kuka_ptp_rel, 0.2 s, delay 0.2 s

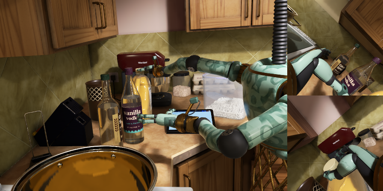R joints 107 31 -51 46 37 16 93, 484 -661 1198, 90 -41 -10, -42 -91 0, 32, tips 15 7 104, 14 68 105, 5 36 54. L joints 69 16 84 104 -27 55 8, 456 -121 1121, 31 -95 0, -95 -31 0, 81, tips 13 31 89, 18 -110 90, 4 -110 91. Torso joints 787. Camera 515 840 1448, -2 -97 -26, -100 4 -7

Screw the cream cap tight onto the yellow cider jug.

R: PTP_REL {A1 2.75, A2 8.45, A3 10.65, A4 -4.64, A5 -23.40, A6 0.83, A7 6.68}
R: GRIP(38.7)
R: SET_thumb({thumb_x -0.1, thumb_y 1.8, thumb_z 0.0})
R: SET_middle({middle_x 0.0, middle_y -0.2, middle_z 2.9})
L: PTP_REL {A1 -0.04, A2 0.02, A3 0.00, A4 -0.15, A5 -0.06, A6 -0.14, A7 0.10}
